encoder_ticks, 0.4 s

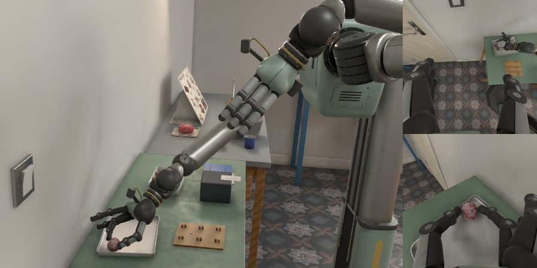R joints 35 -4 -57 42 -8 -10 112, 670 161 36, 60 58 -56, 74 -67 10, 31, tips 0 -25 145, 23 98 132, 0 23 146, -23 99 133. L joints 68 121 -40 143 -64 14 -157, 379 437 495, 60 -5 -80, -22 -97 -11, 126, tips 0 76 145, 23 -74 147, 0 -74 147, -23 -74 147. Torso joints 931. Base. Camera 492 1367 754, -4 -95 -31, -100 3 5
2451,2001,1397,2530,1954,1931,3318,31,0,-25,145,23,98,132,0,23,146,-23,99,133,2824,3429,1588,3673,1319,2207,264,126,0,76,145,23,-74,147,0,-74,147,-23,-74,147,931,0,0,2048

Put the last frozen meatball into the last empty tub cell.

2440,2071,1386,2692,1930,1837,3365,16,0,-18,142,23,88,139,0,12,143,-23,87,140,2823,3429,1592,3674,1318,2209,266,126,0,76,145,23,-74,147,0,-74,147,-23,-74,147,930,0,0,2048
